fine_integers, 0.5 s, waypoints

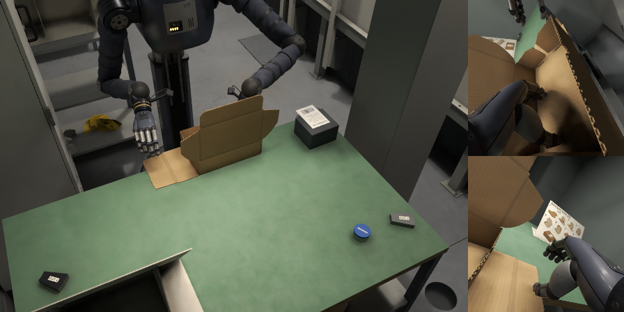R 478 -254 83, 54 -5 -84, 82 -22 53, 57, tips 15 11 124, 21 83 125, 4 83 125, -12 83 122, -28 86 109. L 527 24 17, 28 5 -96, -26 97 -3, 81, tips 13 2 124, 20 -94 125, 4 -94 125, -13 -95 121, -27 -96 107. Base. Camera 1567 -478 1150, -63 30 -71, 43 90 0
47815,-25405,8262,21172,16621,5681,5697,1484,1108,12425,2093,8293,12530,404,8317,12540,-1235,8339,12203,-2774,8555,10934,52721,2400,1704,-3813,28319,164,8069,1318,172,12384,2033,-9387,12538,424,-9408,12542,-1282,-9480,12145,-2737,-9582,10660,0,0,0

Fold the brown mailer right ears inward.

43153,-30860,4176,21748,13428,5304,5725,1493,1096,12425,2095,8263,12530,325,8297,12541,-1239,8375,12202,-2768,8644,10924,52930,2739,190,-3850,28412,517,7841,1517,-37,12434,2135,-9329,12507,426,-9428,12542,-1275,-9466,12156,-2781,-9650,10596,-3,-1,2
